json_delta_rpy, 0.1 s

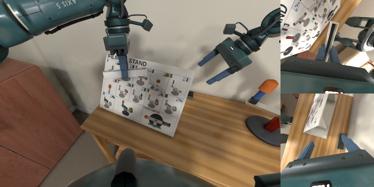R 466 -309 251, 22 50 -84, 97 -7 22, 91. L 440 11 284, -18 -5 -98, -98 7 18, 18. Base. Head -6 43. Camera 112 -8 488, 73 -7 -68, -10 -100 0

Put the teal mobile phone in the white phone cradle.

{"right": {"position": {"x": 12.8, "y": -9.2, "z": -22.7}, "rotation": {"roll": -1.0, "pitch": 2.2, "yaw": -3.5}}, "left": {"position": {"x": 2.1, "y": 2.5, "z": 1.4}, "rotation": {"roll": 0.8, "pitch": -2.4, "yaw": -2.6}, "grip": 0.00}}
